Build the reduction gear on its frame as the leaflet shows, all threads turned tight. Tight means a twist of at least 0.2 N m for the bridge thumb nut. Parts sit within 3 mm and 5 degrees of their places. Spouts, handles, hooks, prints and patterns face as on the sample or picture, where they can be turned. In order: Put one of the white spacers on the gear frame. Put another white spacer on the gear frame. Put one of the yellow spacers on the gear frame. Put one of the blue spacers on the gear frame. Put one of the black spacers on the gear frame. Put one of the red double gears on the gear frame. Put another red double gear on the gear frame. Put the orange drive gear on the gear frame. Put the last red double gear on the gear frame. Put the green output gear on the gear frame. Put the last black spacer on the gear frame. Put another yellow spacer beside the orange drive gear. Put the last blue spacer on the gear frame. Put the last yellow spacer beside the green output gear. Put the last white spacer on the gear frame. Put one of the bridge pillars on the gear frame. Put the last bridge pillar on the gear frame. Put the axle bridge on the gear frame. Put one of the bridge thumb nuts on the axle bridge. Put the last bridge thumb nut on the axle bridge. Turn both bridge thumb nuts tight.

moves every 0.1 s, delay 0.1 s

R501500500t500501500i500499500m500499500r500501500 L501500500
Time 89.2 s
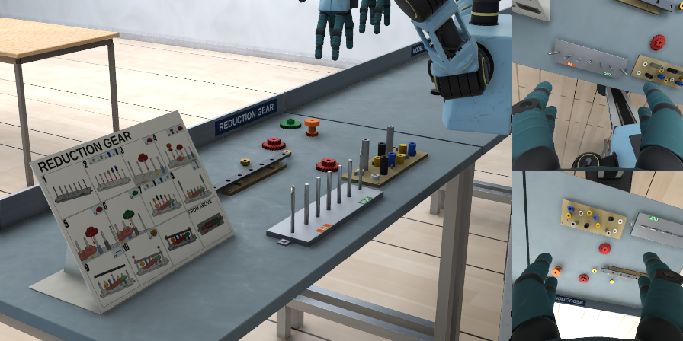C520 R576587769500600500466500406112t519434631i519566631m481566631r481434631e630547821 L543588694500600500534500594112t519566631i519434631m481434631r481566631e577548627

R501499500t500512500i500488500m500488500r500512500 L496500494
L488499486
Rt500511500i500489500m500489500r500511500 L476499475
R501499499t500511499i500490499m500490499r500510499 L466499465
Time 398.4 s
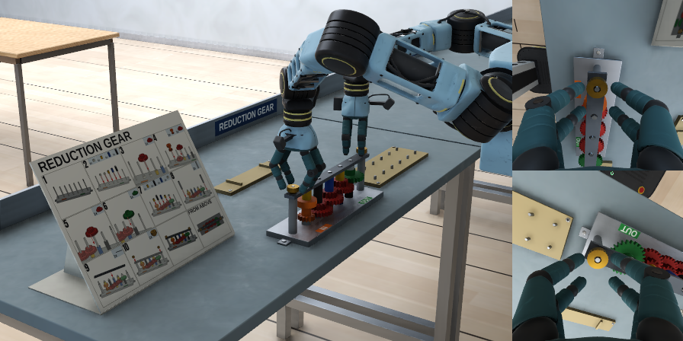C520 R559654719500600500493500400032t518476631i519524631m481523631r481476631e630588748 L521654658500600500409500541032t519524631i519476631m481476631r481524631e540566591

R506500490500429500500e499503500 L490499498500430500500e498504502
R509499491500429500500e501503501 L491499496500430500500e499502500
R511500493500430500500e502504502 L492500494500430500500
R511499495500430501500e505504504 L493500492500430500500
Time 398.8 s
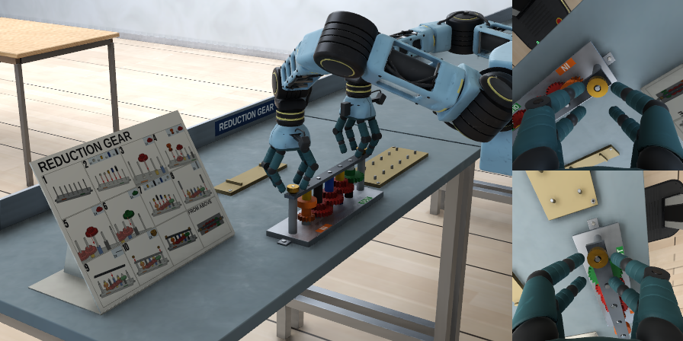C520 R561654715500600500572500431032t518476631i519524631m481523631r481476631e629589748 L517654658500600500410500457032t519524631i519476631m481476631r481524631e540567591

R512500497500429501500e506502504 L495499491500430500500e504492501
R512499499500433500500 L497498491500433501500e505491500
R509500500500454500500 L499499493500453500500e503495501
R505499500500477500500
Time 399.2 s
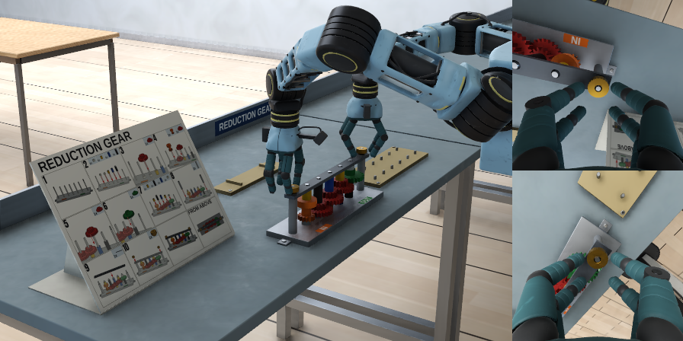C520 R564654714500600500600500510032t518476631i519524631m481523631r481476631e632590750 L515654655500600500473500404032t519524631i519476631m481476631r481524631e541564591

hold
hold
hold
R501500500500502500500t500505500i500494500m500496501r500505500 L502499499500502501500t500495500i500505500m500505500r500495500
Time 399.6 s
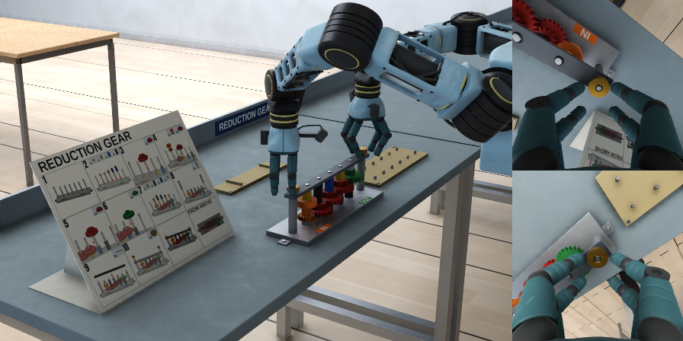C520 R565654714500600500595500530032t518476631i519524631m481523631r481476631e633590750 L515654654500600500494500400032t519524631i519476631m481476631r481524631e541563591

R500500500500504500500 L502498499499504501500
Rt500505500i500494500m500496500r500505500 Lt500495500i500505500
R500499500500505500500t500505500i500495500m500495500r500505500 L502499500500505500500t500495500i500505500m500504500r500495500
R497499499500522500500t500502499i500496499m500496499r500503499 L503500503500523500500t500498500i500503500m500502500r500498500
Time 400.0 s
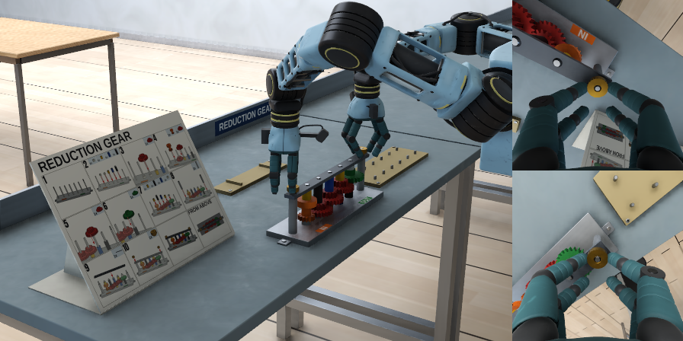C520 R565654714500600500596500526022t518481631i519519632m481520631r481481631e632590750 L515654654499600499490499401023t519519631i519480631m481481631r481519631e541563591

R494499499500542500500t500505498i500491496m500491497r500507497 L504500506500545500500t500495498i500508497m500507498r500493498
R492500500500556500500t501508496i500485494m500488495r500512495 L505500508500560500500t500492497i500513495m500511496r500489496
R492500502500561500500t501509497i500485494m500488495e493498495 L507500509500565500500t500491496i500516494m500512495r500488495e494512500
R492499504501562500500t500509497i500484494m500491497r500509497e494496495 L509499507500566500500t500490496i500516494m500510496r500490496e494513499
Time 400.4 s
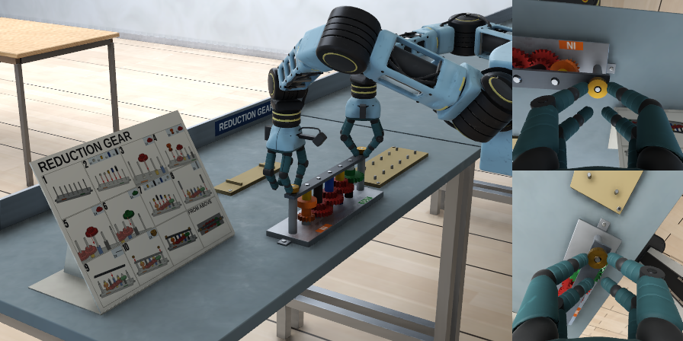C520 R563654714500600499597500477019t518483630i519518631m481510628r481490628e631590749 L516654656500600500441500419019t519518631i519482631m481489629r481511629e541565591

R493499505501563500500m500496499r500504499e494496496 L510499505500567500500t500490497m500506498e495512498
R494499507500563500500e496498497 L511499503499567500500r500497499e496510497
R495499508500563500500e498497498 L512499501499567500500
R497499509500562500500 L512499499500567500500
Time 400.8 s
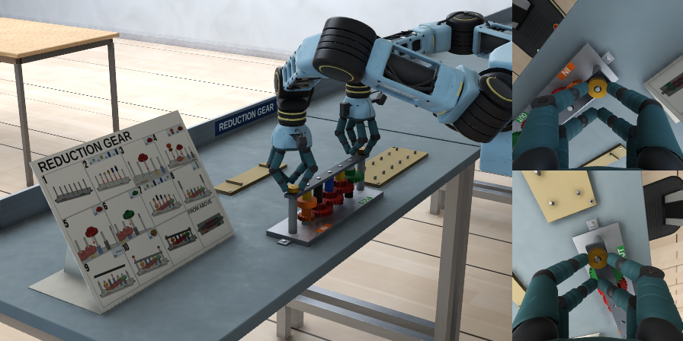C520 R560654716500600499553499415019t518483630i519518631m481506627r481493627e629589748 L519654658499600500401499489019t519518631i519482631m481493627r481507627e539568590

R499499510501562500500 L511499497500567499500
R501499510501563500500 L511499495500566499500
R503499510500563500500e503497502 L510499493500566500500e498508490
R505499509500563500500 L508499491500567500500e498509489
